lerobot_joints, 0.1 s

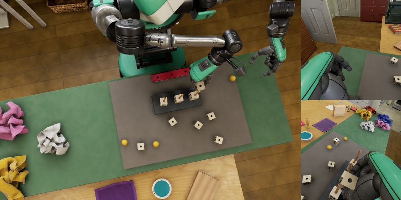R joints 147 -13 -100 72 -76 114 -19, 472 108 1041, 33 7 -94, 17 -99 -1, 16, tips 15 24 124, 15 66 125, 7 45 62, -10 43 56, -22 41 51. L joints 148 104 -93 131 -95 84 -108, 443 362 1048, 30 -42 -86, -82 -58 0, 39, tips 15 -10 124, 15 -83 126, 6 -44 74, -10 -41 66, -21 -40 59. Torso joints 139. Base. Camera 602 -119 1865, -13 3 -99, 19 98 0
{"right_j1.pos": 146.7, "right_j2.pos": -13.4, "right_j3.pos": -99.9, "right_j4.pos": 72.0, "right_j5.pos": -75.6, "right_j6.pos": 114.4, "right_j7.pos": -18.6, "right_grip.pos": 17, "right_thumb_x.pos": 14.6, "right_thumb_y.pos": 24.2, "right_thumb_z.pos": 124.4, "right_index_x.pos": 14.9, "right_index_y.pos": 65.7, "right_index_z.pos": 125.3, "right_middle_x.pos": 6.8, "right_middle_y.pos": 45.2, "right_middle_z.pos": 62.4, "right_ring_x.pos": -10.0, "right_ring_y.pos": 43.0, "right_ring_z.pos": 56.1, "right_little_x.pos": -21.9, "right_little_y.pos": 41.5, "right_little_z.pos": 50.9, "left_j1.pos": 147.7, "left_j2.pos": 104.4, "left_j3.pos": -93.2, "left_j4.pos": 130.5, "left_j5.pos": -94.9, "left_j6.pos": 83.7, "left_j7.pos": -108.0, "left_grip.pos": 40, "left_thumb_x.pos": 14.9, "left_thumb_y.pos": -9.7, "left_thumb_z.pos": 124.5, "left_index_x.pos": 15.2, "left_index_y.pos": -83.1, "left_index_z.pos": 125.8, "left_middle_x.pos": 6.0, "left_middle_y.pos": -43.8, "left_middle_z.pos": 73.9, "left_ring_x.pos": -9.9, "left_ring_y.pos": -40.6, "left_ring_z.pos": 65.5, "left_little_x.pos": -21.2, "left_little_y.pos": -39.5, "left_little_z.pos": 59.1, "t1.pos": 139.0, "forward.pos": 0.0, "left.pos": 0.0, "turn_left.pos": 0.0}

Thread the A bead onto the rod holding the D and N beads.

{"right_j1.pos": 145.5, "right_j2.pos": -14.7, "right_j3.pos": -101.2, "right_j4.pos": 68.2, "right_j5.pos": -76.6, "right_j6.pos": 114.2, "right_j7.pos": -20.3, "right_grip.pos": 1, "right_thumb_x.pos": 15.5, "right_thumb_y.pos": 36.3, "right_thumb_z.pos": 122.0, "right_index_x.pos": 16.6, "right_index_y.pos": 53.6, "right_index_z.pos": 122.1, "right_middle_x.pos": 6.8, "right_middle_y.pos": 45.3, "right_middle_z.pos": 62.3, "right_ring_x.pos": -10.2, "right_ring_y.pos": 42.4, "right_ring_z.pos": 55.9, "right_little_x.pos": -21.5, "right_little_y.pos": 41.5, "right_little_z.pos": 50.8, "left_j1.pos": 147.7, "left_j2.pos": 104.4, "left_j3.pos": -93.2, "left_j4.pos": 130.6, "left_j5.pos": -94.8, "left_j6.pos": 83.8, "left_j7.pos": -108.0, "left_grip.pos": 41, "left_thumb_x.pos": 14.9, "left_thumb_y.pos": -9.8, "left_thumb_z.pos": 124.5, "left_index_x.pos": 15.2, "left_index_y.pos": -82.6, "left_index_z.pos": 125.8, "left_middle_x.pos": 5.7, "left_middle_y.pos": -43.8, "left_middle_z.pos": 74.1, "left_ring_x.pos": -10.0, "left_ring_y.pos": -40.5, "left_ring_z.pos": 64.7, "left_little_x.pos": -20.9, "left_little_y.pos": -39.6, "left_little_z.pos": 59.1, "t1.pos": 139.0, "forward.pos": 0.0, "left.pos": -0.1, "turn_left.pos": 0.0}
